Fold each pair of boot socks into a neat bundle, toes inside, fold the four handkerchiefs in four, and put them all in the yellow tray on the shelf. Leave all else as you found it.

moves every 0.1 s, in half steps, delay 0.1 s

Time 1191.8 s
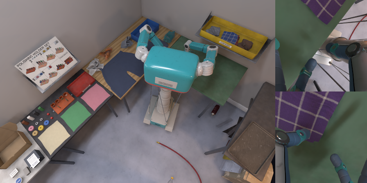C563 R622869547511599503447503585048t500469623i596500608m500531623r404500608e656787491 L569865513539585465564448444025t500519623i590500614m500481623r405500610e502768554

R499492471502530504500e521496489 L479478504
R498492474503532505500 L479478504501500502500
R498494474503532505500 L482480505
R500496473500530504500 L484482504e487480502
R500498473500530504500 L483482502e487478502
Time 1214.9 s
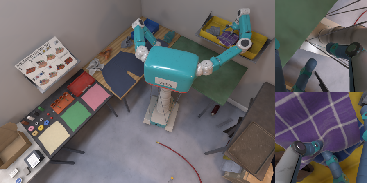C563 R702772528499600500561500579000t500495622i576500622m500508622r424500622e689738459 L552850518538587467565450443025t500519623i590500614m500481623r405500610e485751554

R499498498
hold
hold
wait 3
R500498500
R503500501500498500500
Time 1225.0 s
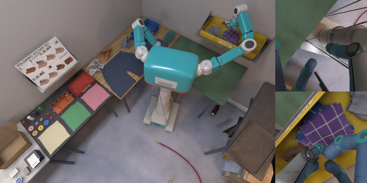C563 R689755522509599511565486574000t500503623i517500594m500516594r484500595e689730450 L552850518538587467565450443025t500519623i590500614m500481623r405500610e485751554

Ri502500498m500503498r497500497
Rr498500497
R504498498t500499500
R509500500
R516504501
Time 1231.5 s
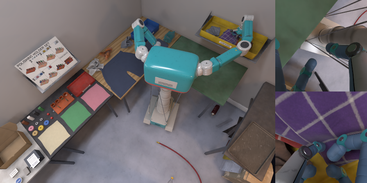C563 R720785529507599508565489575006t500500623i519500591m500520591r481500591e691744458 L551850518538587467565450443025t500519623i590500614m500481623r405500610e485751554

R507498505
R507498505
R506496504
R505496502
hold
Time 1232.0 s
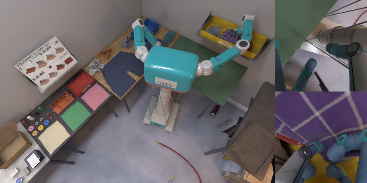C563 R723785531507599508565489575006t500500623i519500591m500520591r481500591e689744461 L552850518538587467565450443025t500519623i590500614m500481623r405500610e485751554

hold
hold
R501492497
R501486497
R499476498502500499500
R497468499
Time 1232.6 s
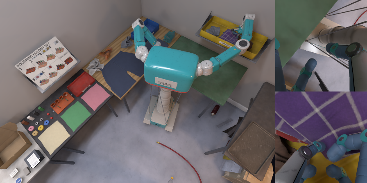C563 R723784531507599508565489575006t500500623i519500591m500520591r481500591e689744461 L552850518538587467565450443025t500519623i590500614m500481623r405500610e485751554

R496458497502500499500
R493452495502500499500
R486448494
R478448491501500497500
R470450488
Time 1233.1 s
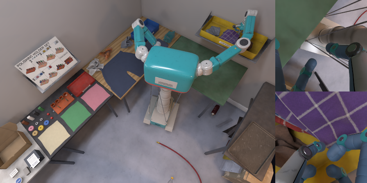C563 R721773530508599510565487575006t500500623i519500591m500520591r481500591e688739461 L552850518538587467565450443025t500519623i590500614m500481623r405500610e485751554

R468456485502502499500
R466462486
R465468484502500499500
R462470483e504482473
R459472480502500499500
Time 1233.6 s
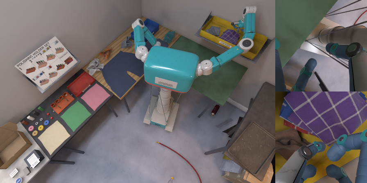C563 R712763527510599511565485575006t500500623i519500591m500520591r481500591e689735456 L552850518538587467565450443025t500519623i590500614m500481623r405500610e485751554

R455474478
R453476474502500499500
R452478475
R451480473502500499500
R453484472
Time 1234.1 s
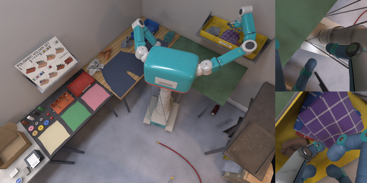C563 R700757521511599513565483574006t500500623i519500591m500520591r481500591e691731448 L552850518538587467565450443025t500519623i590500614m500481623r405500610e485751554

R453488472
R454490472502500499500
R457492472
R456492471
R455494469502500499500
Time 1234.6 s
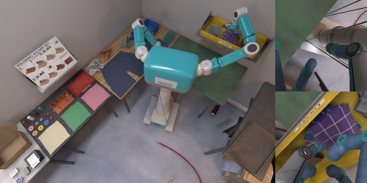C563 R688754514512598514565482574006t500500623i519500591m500520591r481500591e692730441 L552850518538587467565450443025t500519623i590500614m500481623r405500610e485751554

R457494468
R457496468
R457496468502500499500
R458496470e498490479
R466496472
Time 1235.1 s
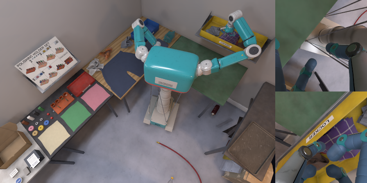C563 R676754506514598515564479574006t500500623i519500591m500520591r481500591e692729436 L552850518538587467565450443025t500519623i590500614m500481623r405500610e485751554

R472496476
R481496485
R488498490
R493498495502500499500
hold
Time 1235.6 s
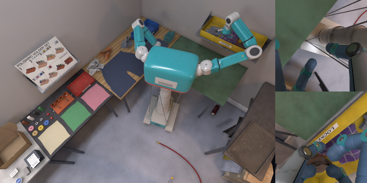C563 R670754502514598515564479574006t500500623i519500591m500520591r481500591e692728433 L552850518538587467565450443025t500519623i590500614m500481623r405500610e485751554

hold
hold
Rt500496501i501500503m500501503r499500503
Rt500479507i508500518m500508518r492500518
Rt500457507i528500531m500528531r472500531
Rt500444502i542500528m500542528r458500528
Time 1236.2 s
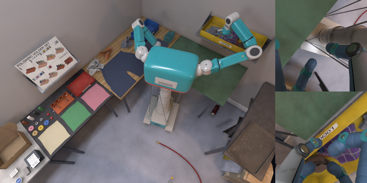C563 R670753502514598516564479574015t500493626i521500597m500521597r479500597e692728432 L552850518538587467565450443025t500519623i590500614m500481623r405500610e485751554

Rt500453495i544500513m500543513r456500513
Rt500468492
Rm500513498r486500498
Rr495500499
hold
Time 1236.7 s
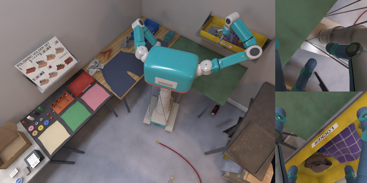C563 R670753502514598516564479574126t500428624i571500623m500571623r428500623e692728433 L551850518538587467565450443025t500519623i590500614m500481623r405500610e485751554

Ri501500500
hold
hold
hold
hold
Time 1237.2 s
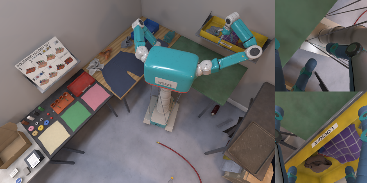C563 R670753502514598516564479574126t500427623i573500623m500572623r427500623e692728433 L552850518538587467565450443025t500519623i590500614m500481623r405500610e485751554

hold
hold
hold
hold
hold
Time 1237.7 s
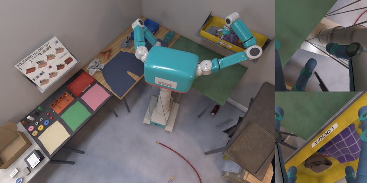C563 R670753502514598516564479574126t500427623i573500623m500572623r427500623e692728433 L552850518538587467565450443025t500519623i590500614m500481623r405500610e485751554

done
